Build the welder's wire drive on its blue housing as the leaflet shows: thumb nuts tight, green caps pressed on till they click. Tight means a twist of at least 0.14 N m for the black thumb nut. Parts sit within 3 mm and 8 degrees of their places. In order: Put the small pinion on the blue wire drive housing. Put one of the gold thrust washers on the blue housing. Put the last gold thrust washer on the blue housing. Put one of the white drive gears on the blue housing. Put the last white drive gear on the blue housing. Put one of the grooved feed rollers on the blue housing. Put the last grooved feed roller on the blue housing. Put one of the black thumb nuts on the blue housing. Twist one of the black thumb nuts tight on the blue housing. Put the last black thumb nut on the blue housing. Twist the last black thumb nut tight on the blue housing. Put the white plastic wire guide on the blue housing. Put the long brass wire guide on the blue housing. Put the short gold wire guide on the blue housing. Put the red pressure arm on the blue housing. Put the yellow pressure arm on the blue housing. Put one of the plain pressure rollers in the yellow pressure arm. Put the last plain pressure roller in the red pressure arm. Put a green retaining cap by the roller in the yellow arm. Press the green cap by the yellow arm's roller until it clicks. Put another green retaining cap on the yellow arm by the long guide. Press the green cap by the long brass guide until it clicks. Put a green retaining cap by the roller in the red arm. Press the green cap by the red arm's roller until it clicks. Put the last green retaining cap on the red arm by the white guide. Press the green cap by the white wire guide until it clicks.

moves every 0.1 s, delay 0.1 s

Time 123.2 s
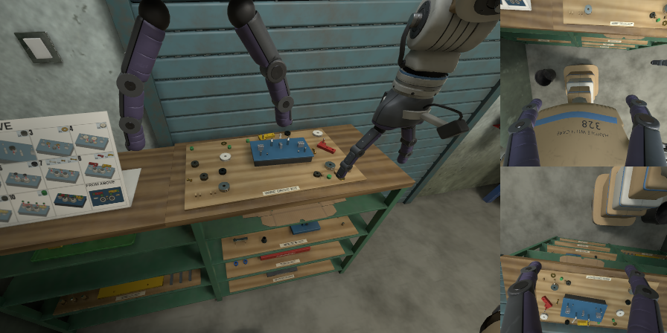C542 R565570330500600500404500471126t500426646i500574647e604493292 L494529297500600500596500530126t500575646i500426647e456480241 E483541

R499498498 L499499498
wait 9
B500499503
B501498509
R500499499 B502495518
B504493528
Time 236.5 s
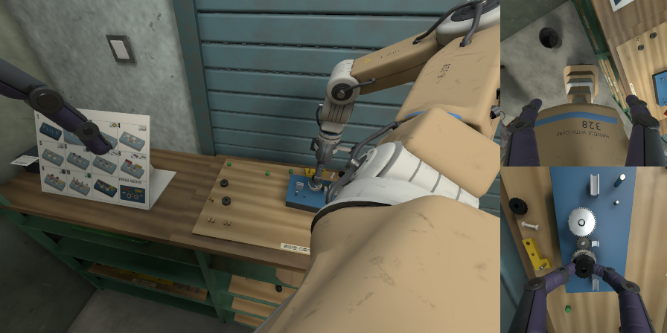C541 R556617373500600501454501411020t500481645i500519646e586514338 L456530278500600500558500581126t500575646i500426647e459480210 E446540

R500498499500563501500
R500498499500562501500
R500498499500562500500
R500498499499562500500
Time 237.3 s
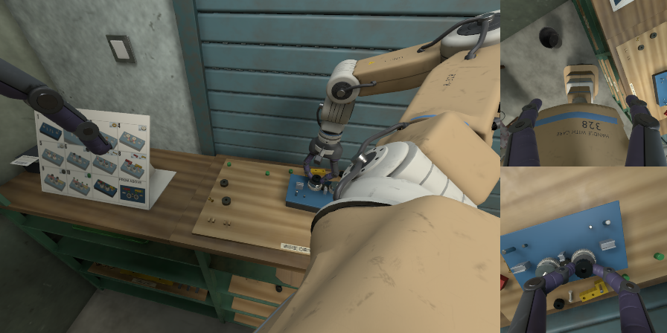C541 R556617373499600500423499564020t500481646i500519646e590520338 L456530278500600500558500581126t500575646i500426647e459481210 E446540

R500498499500563500500t500501500i500499500
R500498499500540500500t500498500i500502500
R500498499500492500500t500497500i500504500
R500499498500455500500
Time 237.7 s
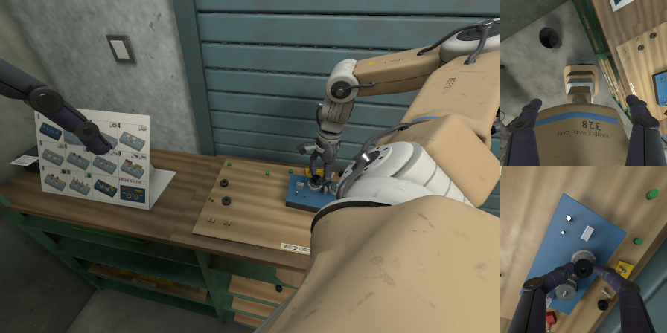C541 R556617373500600500479500598024t500479646i500520647e590522338 L456530278500600500558500581126t500575646i500426647e459480210 E446540

R500499498500440500500
R500498498500437500500t500499500i500502500
R500497499501437500500
R501498498501438500500
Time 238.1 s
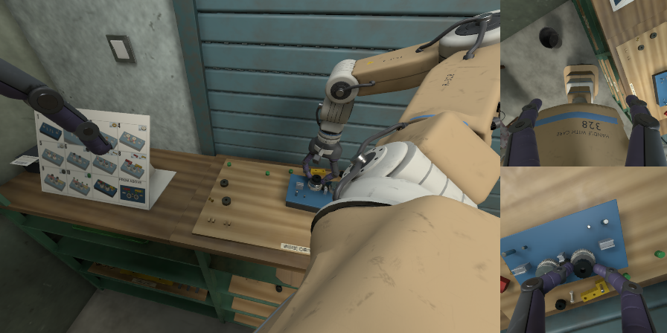C541 R556617373500600500413500549029t500477646i500523647e589520338 L456530278500600500558500581126t500575646i500426647e459480210 E446540

R500498498500438500500t500499500e498498501
R500498498500437500500
R500499499500437500500
R501499499501438499500
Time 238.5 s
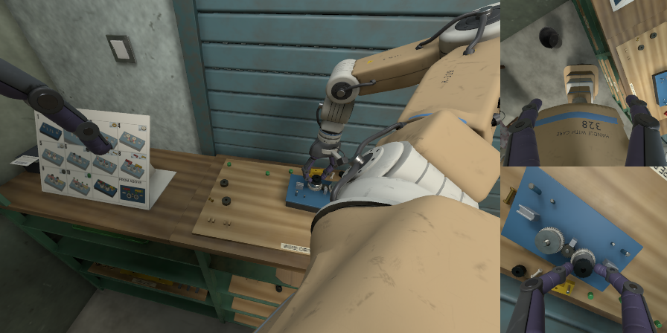C541 R556617373499600500407499463031t500476646i500524647e589518338 L456530278500600500558500581126t500575646i500426647e459480210 E446540

R500498499501437500500
R500497498500436500500
R500498498500437500500
R500498498501437500500
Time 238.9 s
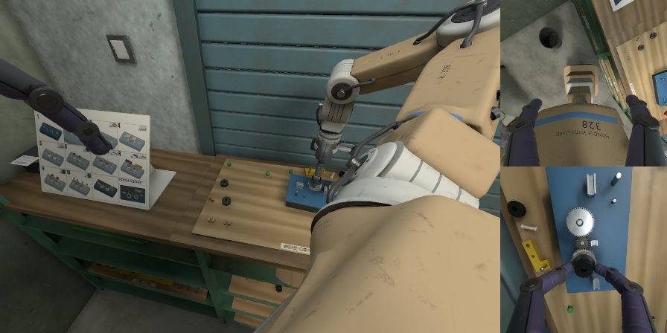C541 R556616373500600500472500404031t500476646i500524647e587515338 L456530278500600500558500581126t500575646i500426647e459480210 E446540

R500498498501438500500
R501498499501439500500
R500498499500438500500
R500498499500436500500
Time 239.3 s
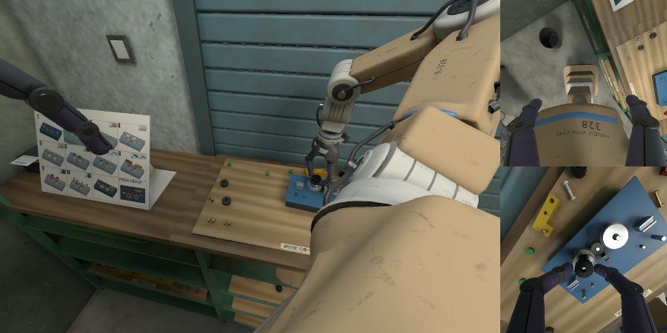C541 R556617373500600500557500418031t500476646i500524647e584512338 L456530278500600500558500581126t500575646i500426647e459480210 E446540

R500498499501438500500
R501498498501437500500
R501498498501437500500
R500498498500436500500t500505500i500495500
